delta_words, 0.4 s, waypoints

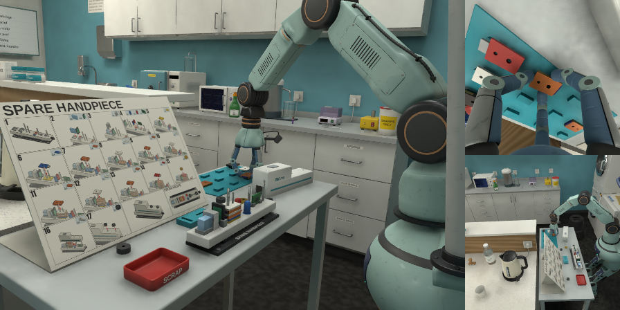R 65 309 1135, 0 100 0, -42 0 -91, 31, tips 0 -23 146, 21 11 146, -21 11 146. Base. Camera 327, 1 22 98, 100 -4 0

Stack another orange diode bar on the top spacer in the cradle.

R left 1 up 37 near 11 cw 1 close 15t500504499i492496497m508496497
